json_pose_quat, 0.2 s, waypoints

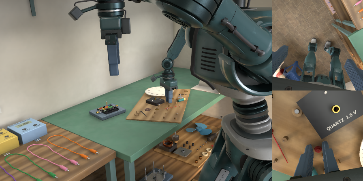R 155 -593 23, 0 0 -100, 39 -92 0, 18. L 392 140 410, 0 0 -100, 0 -100 0, 110. Base. Camera 352 837 571, -1 -95 -32, -100 3 -5
{"right": {"position": [0.155, -0.593, 0.023], "rotation": [0.000, -0.980, -0.198, 0.002], "gripper": 0.018}, "left": {"position": [0.392, 0.140, 0.410], "rotation": [0.000, 1.000, 0.000, 0.000], "gripper": 0.110}, "base": [0.000, 0.000, 0.000]}

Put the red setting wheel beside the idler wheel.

{"right": {"position": [0.155, -0.593, 0.022], "rotation": [0.002, -0.980, -0.198, -0.002], "gripper": 0.015}}
